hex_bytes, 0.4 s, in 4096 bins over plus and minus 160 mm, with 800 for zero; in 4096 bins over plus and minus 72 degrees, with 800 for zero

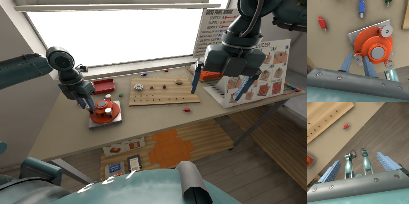R 181 204 260, 0 100 0, 97 0 -26, 110. L -284 345 341, 0 100 0, 97 0 -24, 34. Base. Camera 423, 0 68 73, 100 0 0

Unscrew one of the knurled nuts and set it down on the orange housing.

8008008008008008000008017FF7FA800800800E23800800800
